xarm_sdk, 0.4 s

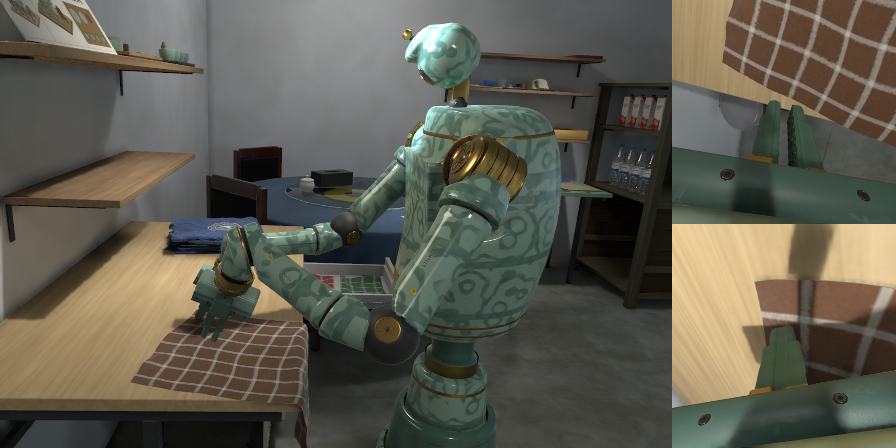R 622 -128 818, 48 1 -88, -88 1 -48, 0. L 527 188 931, 35 -22 -91, -93 1 -36, 9. Base. Camera 331 1086 1397, -4 -97 -26, -100 2 5
right.set_servo_cartesian([622.1, -127.7, 817.9, -151.2, 0.6, -90.0])
right.set_gripper_position(0)
left.set_servo_cartesian([526.8, 188.1, 930.6, -158.1, -11.7, -95.1])
left.set_gripper_position(71)
base.move(0.0, 0.0, 0.0)

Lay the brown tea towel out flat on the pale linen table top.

right.set_servo_cartesian([622.0, -127.6, 818.0, -151.2, 0.6, -90.0])
right.set_gripper_position(1)
left.set_servo_cartesian([600.9, 156.2, 921.0, -163.1, -1.8, -89.9])
left.set_gripper_position(1)
base.move(-0.1, -0.1, 0.0)
